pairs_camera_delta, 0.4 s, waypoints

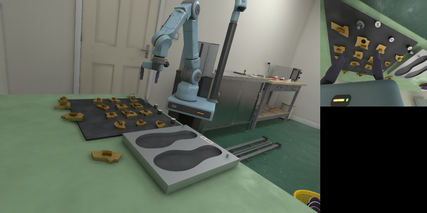R -25 -136 956, -17 94 31, 94 25 -25, 72. Camera 336, 17 -94 -31

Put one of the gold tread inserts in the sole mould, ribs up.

position x=-2 y=+14 z=+4 rotation rx=+0.0 ry=-0.1 rz=+0.0
